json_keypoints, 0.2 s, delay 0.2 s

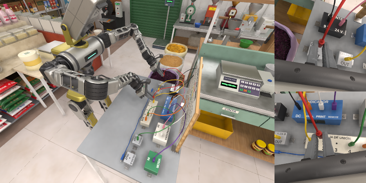R 503 44 128, 67 21 -72, 30 -95 0, 12. L 499 339 124, 69 8 -72, 11 -99 0, 11. Base. Camera 638 -545 747, -28 67 -69, 92 39 1
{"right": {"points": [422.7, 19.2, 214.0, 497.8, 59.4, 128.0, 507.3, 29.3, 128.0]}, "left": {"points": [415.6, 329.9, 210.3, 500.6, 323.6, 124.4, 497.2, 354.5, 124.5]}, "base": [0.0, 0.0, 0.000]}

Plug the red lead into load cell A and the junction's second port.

{"right": {"points": [421.9, 18.3, 167.1, 498.9, 53.1, 81.3, 504.9, 34.0, 81.3]}, "left": {"points": [415.4, 329.9, 160.8, 499.6, 329.3, 74.7, 497.4, 349.3, 74.8]}, "base": [0.1, 0.0, 0.000]}
